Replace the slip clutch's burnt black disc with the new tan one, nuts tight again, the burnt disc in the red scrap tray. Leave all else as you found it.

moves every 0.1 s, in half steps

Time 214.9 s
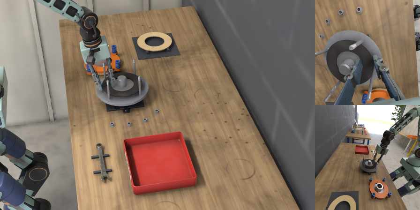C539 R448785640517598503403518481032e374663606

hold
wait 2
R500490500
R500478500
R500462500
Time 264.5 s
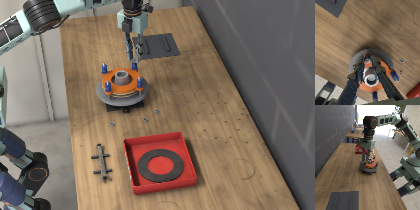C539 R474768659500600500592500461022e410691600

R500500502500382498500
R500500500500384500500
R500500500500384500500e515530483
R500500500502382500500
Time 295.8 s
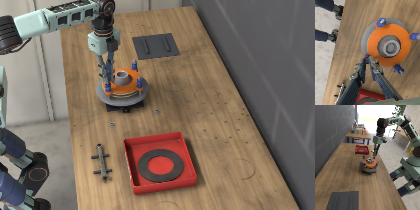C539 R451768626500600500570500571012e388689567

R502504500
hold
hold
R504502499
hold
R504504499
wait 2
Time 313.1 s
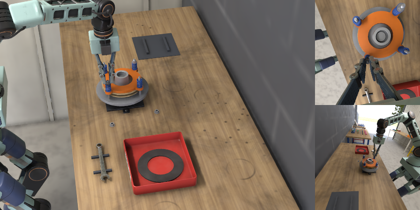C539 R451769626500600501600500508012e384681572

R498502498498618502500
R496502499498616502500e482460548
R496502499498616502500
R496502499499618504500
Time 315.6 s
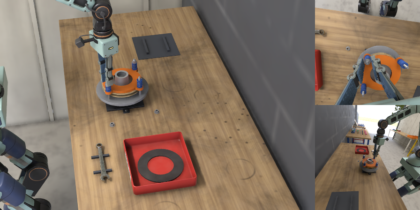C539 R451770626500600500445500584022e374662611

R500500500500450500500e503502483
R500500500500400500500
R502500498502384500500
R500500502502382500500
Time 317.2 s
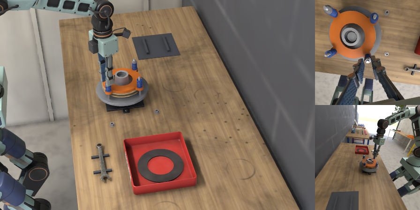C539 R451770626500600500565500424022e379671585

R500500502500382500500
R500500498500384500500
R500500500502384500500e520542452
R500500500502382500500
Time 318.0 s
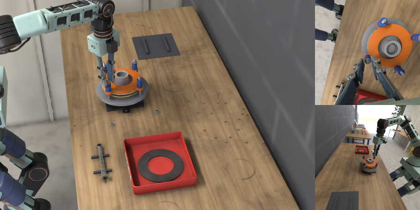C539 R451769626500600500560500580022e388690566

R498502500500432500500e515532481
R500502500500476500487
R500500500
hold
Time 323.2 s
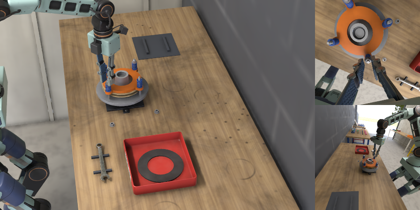C539 R451770626500600500585500448022e380674581

R500500498502386498500
R500500500500396498500e517538458
R500500502500434500500
R502502500500478500487
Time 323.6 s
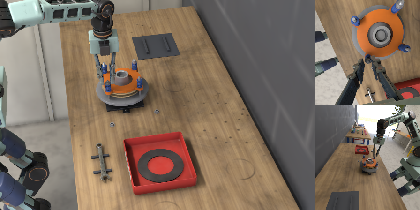C539 R451770626500600500599500517022e384681573

hold
hold
hold
hold
hold
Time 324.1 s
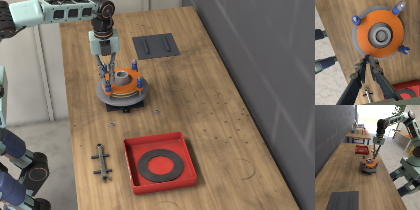C539 R451770626500600500598500519013e384681573

R498500500500502502495
R498500500500502502504
hold
R496500499500500500500
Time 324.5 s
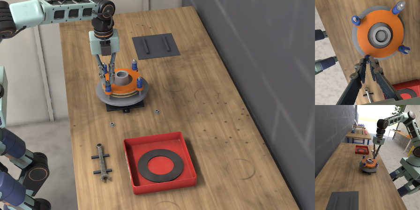C539 R451770626500600500598500518012e384681573

hold
hold
hold
R498500500500550502500
R496500499498600502500
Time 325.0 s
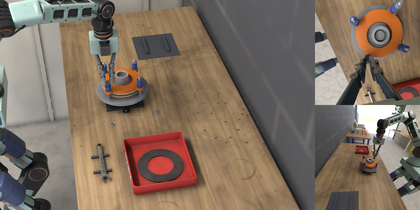C539 R451770626500600501600500504012e383680574

R496500499498618502500e482458548
R496500499498618502500
R496500499498618502500
R496502499498620502500e486470549
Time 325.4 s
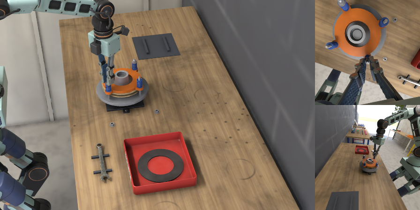C539 R451770626501600500567500425012e379671585

R496502499498618502500
R496502499500618502500
R494502499500618502500e489482541
R494502499498620502500
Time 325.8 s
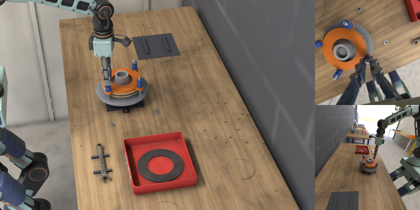C539 R451770626501600500484501401012e376666594

R494502499499618504500
R496502499499618504500e495490531
R496502499500618502500
R496502499498618500500
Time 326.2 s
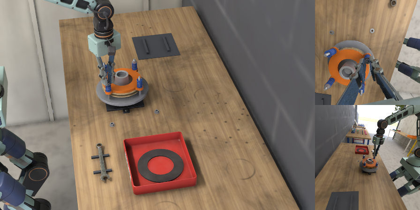C539 R451770626500600501414501450012e375664602

R496502499498620502500e496494525
R496502499498618502500
R496502499500618502500
R496502499498610502500
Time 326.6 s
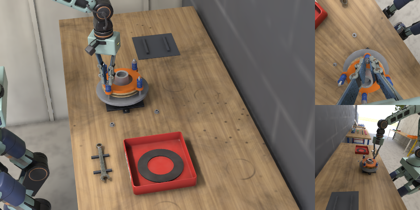C539 R451770626500600501407500536012e374662608

R496502499498568502500e499498508
R496502499498526500513
hold
hold
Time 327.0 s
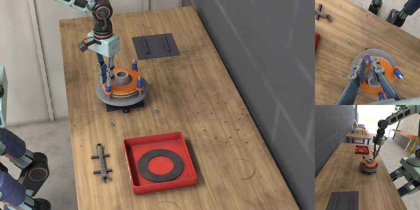C539 R451770626500600500422500562022e374662609

hold
hold
hold
R502482500
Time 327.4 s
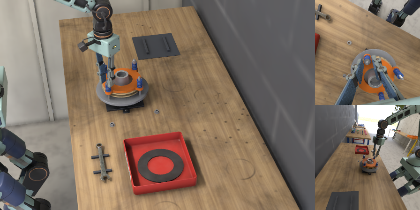C539 R451770626500600500422500562026e374662609

R508466499500496500504
R526460497500474500500
R548464496502448500500
R568480492502426500500
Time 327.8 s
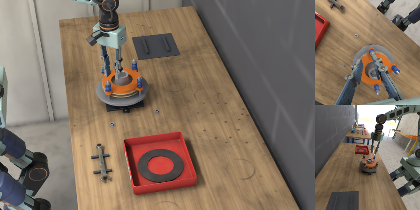C539 R458761625500600500408500539030e376663608

R577494490500412500500e570542461
R584502491500408500500
R584502491500408500500
R584502493500406498500
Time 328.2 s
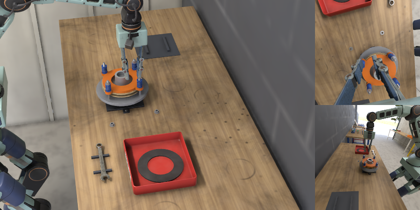C539 R476761623499600500405499470030e392673601

R582506494502406498500
R574514491502408498500e564564485
R566528492500408498500e558566486
R548548496500418498500
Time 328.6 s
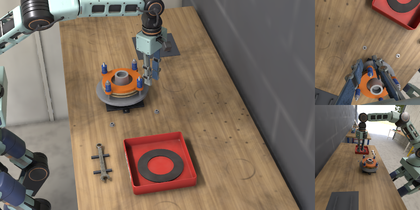C539 R492766621499600500445500416030e407688597

R532568498500428498500
R516590499502434498500
R502600500502440498500
R498580500500454498500
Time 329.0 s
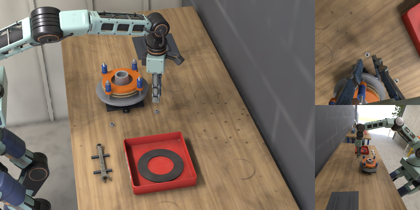C539 R495785621499600500491500400030e413698594

R498550502500470498500e510522486
R500524500500484500500
R500508498
hold
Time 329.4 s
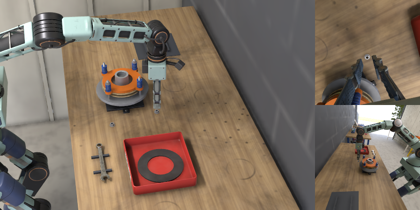C539 R495790621499600500501500400030e415701592

hold
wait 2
R500510500
R500522500
R500534502
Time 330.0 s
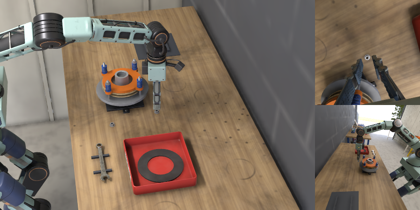C539 R495792621500600500501500400030e415702592

R500538502
R498530500
R500516500
R500506498
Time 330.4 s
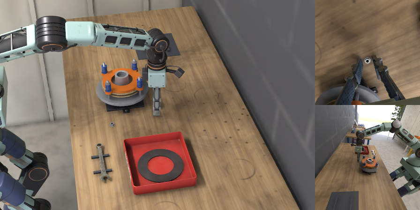C539 R495798621499600500501500400030e416704592

hold
R500500500
R500500500500500498479
hold
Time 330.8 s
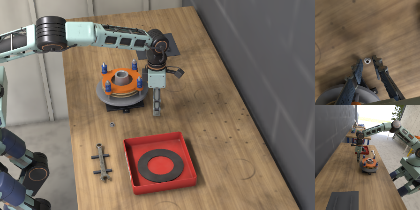C539 R495799621500600500501500400028e416704592

hold
hold
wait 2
R500500500500500500495
R500500500500500500504
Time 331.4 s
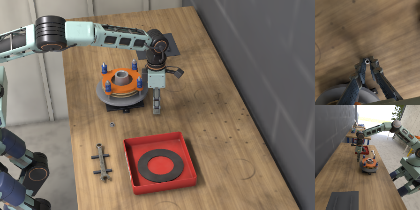C539 R495799621500600500501500400013e416704592

hold
hold
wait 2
R500478500500488500490
R500454500500472500500
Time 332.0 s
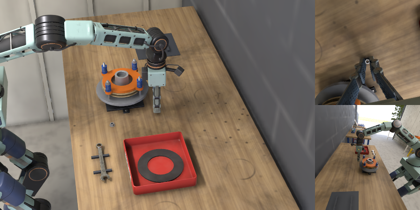C539 R495796621501600500508500400012e416703592

R502422500500450500500
R502396500500434502500e487482496
R500384500500426502500e487482498
R496388501500422500500e489480504
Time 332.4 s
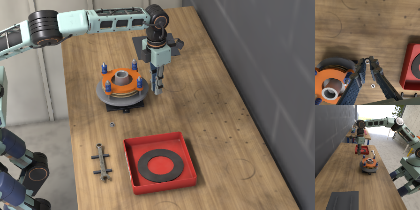C539 R495773621500600500555500417012e413698591

R480408514500420500500e482474501
R461430529500416500500e474468492
R435462546500410500500e464464482
R413486558500404502500e459466473
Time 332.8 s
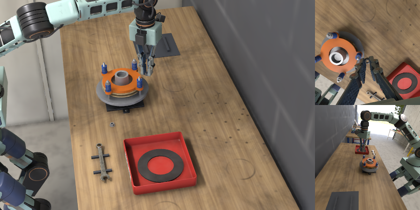C539 R484761629501600500595499469012e407691590

R405496561500404502500e461470472
R404498564502402502500e465478474
R402500566502402502500e471486477
R400500566502402502500e480494479
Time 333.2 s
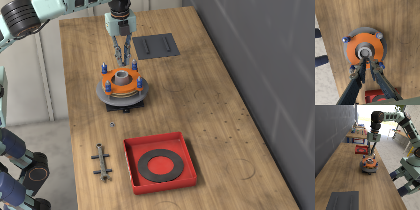C539 R462760643501600500591499542012e398685584

R404500566500404502500e491500481
R411502560500408502500e500508486
R440514541502438502500
R473524519502474502500
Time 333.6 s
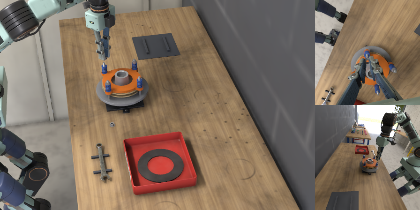C539 R446762653501600500555500583012e397686581

R493524505
R498518502500500502500
hold
hold
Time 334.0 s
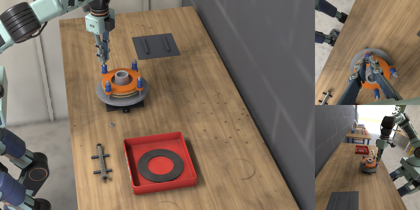C539 R446765654500600500554500584012e398687581

hold
R500500500500500500504
R500502500
R500506500
R500508500
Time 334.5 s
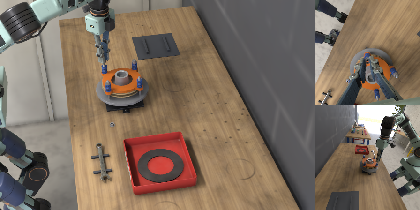C539 R446766654500600500554500584012e398687581

R500508500
R500508500
R500510500
R500510500
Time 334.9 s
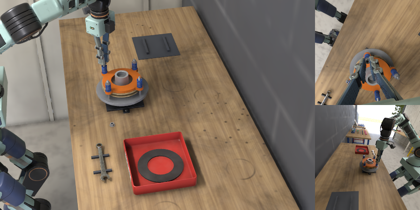C539 R446768654500600500555500584012e399688581

R500508500
R500506500
hold
R500500500
hold
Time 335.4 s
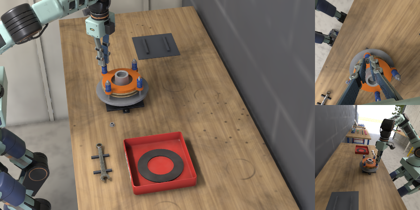C539 R446769654500600500554500584012e399688581

hold
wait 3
R500500502500548500500
R500500502500598500500
R500500502500616500500e469454532
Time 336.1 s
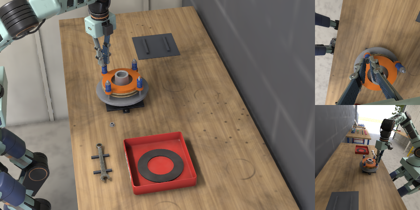C539 R446769654500600500581500559012e396683584

R500500500498616502500
R500500500498614502500
R500502500498616500500e471460542
R500502500498616500500
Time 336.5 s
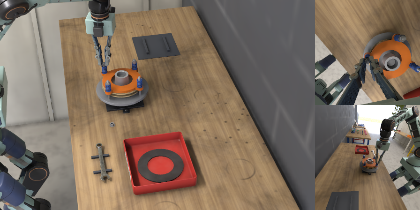C539 R446769654500600500597500475012e389674592

R500502500498616500500
R500502500498616500500e475472541
R500502500498614500500
R500502500500616500500
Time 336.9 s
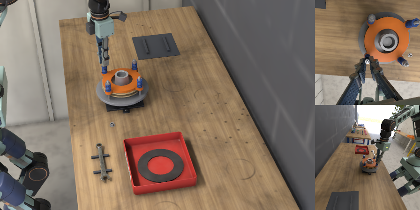C539 R446769654500600500542500409012e384668601

R500502500500616500500e480484536
R500502500498618500500
R500502500498616502500
R500502500498616500500e488490526
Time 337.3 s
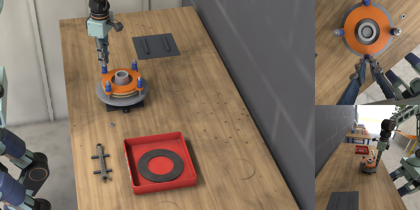C539 R446769654500600500456500410012e379664609

R500502500500614500500
R500502500500616500500
R500502500498616500500
R500502500498618500500e493496519
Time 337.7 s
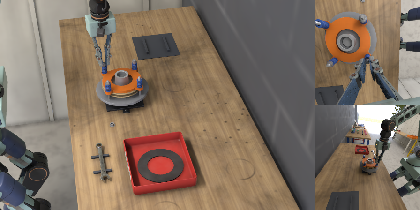C539 R446769654500600500403500476012e377663615

R500504500498618500500
R500504498500616500500
R500504498500608500510
R500504500498568500509
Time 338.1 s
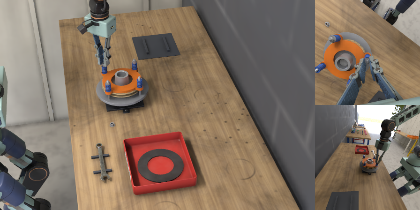C539 R446769654500600501419500559012e375662619

hold
R502500500500502500500
R500498498500492500500
R500498500500450500500e504502487
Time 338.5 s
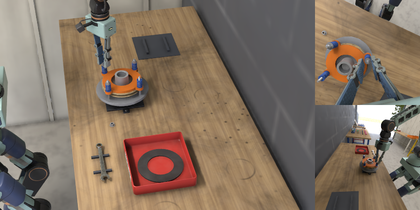C539 R446769654500600500424500565022e375662619

R500500500500406500500
R500500500502386500500
R500500500502382500500
R500500500502382500500e510506476
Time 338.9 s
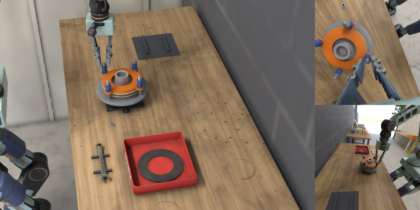C539 R446769654500600500400500492022e377662616

R500500500500382500500
R500500500500382500500
R500500502502382500500e513508471
R500500500502382500500
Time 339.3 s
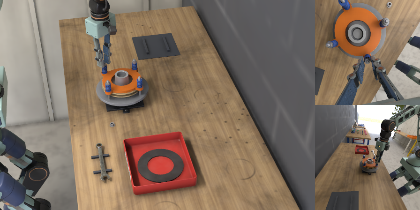C539 R446769654500600500445500417022e379664610

R500500498500384500500
R500500502500382500500e518514466
R500500502502382500500
R502500500502384500500e521520458
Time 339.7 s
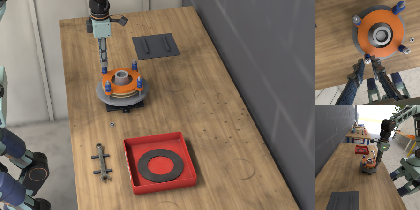C539 R446769654500600500529500404022e383667603

R500500500500384498500
R500500500500382498500e525528457
R498500500500384500500
R500500500502382500500
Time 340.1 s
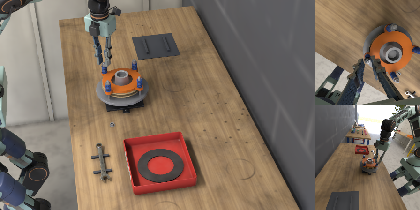C539 R446769654500600500593500463022e388673594

R500500500502384500500e531540456
R500500500500384500500
R502500500500382498500
R500500502500382498500e533548466
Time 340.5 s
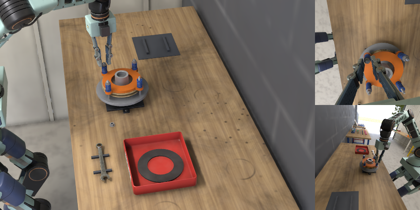C539 R446769654500600500587500550022e395682585

R498500500500384500500
R500500500500386500500
R500500500502390500500e528548477
R500500500500432500500
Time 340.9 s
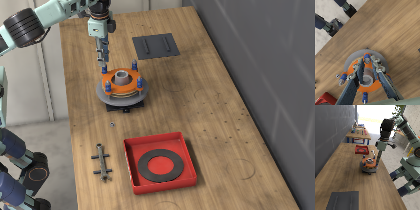C539 R446769654500600500518500598022e401692579

R500502500500478500487
hold
R500500500
hold
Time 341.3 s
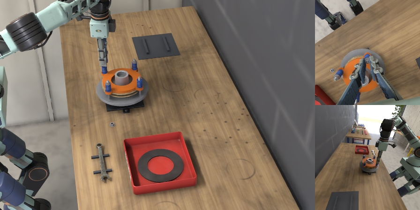C539 R446769654500600500508500600013e402694578

R500500502500510500500
R500500502500550500495
R500500502500594500504e477462518
R500500502500614500500
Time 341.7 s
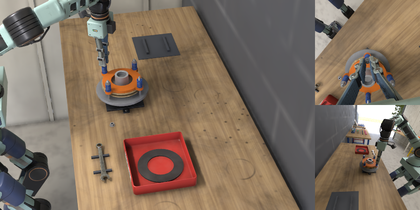C539 R446769654500600500544500590012e399689580

R500500502498616500500
R500500502498616502500e471454534
R500500502500616502500
R500500500500618500500e470458538
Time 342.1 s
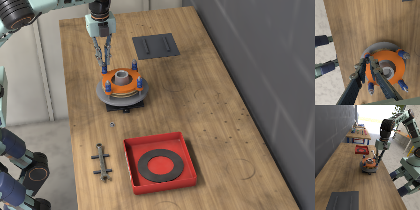C539 R446769654499600501597500522012e393679587

R500500500498618500500
R500500500498616502500
R500500500498616502500e475468543
R500500500498616500500
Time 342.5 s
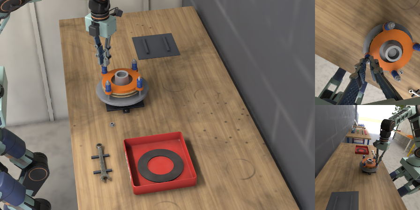C539 R446769654499600501578501438012e386671596

R500500500498618500500e475476541
R500502500498616500500
R500502500498616500500
R500502500498616500500e484484533
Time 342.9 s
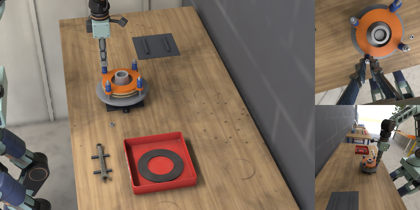C539 R446769654500600500501500400012e381666606

R500502500498618500500
R500502500500616502500
R500502500500618500500e488492524
R500502500498618500500
